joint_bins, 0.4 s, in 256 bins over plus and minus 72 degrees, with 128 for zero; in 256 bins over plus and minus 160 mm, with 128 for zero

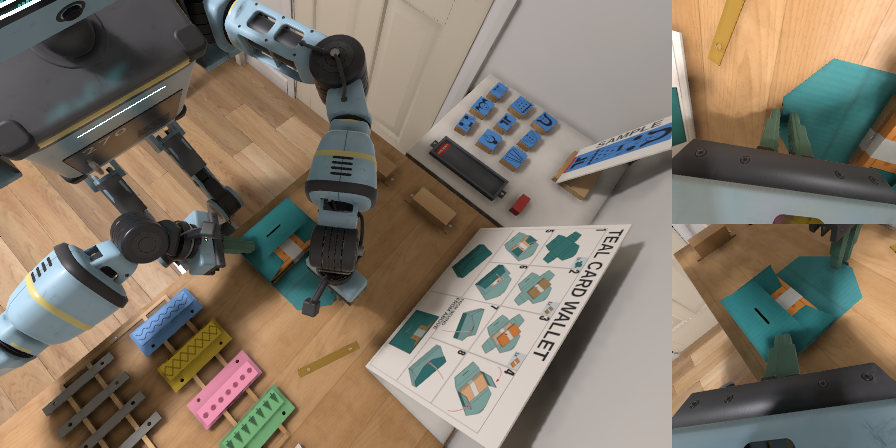R joints 112 37 -91 130 -133 53 44, 448 10 827, 37 62 -69, 86 -51 1, 0. L joints 131 14 -109 70 96 -72 -34, 642 80 796, 14 0 -99, -99 -1 -14, 13. Torso joints 300. Base. Camera 716 -83 1510, -23 35 -91, 72 68 8

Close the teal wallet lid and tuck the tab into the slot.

128 128 128 128 128 128 128 1 129 130 128 133 127 128 131 29 128 128 128 128
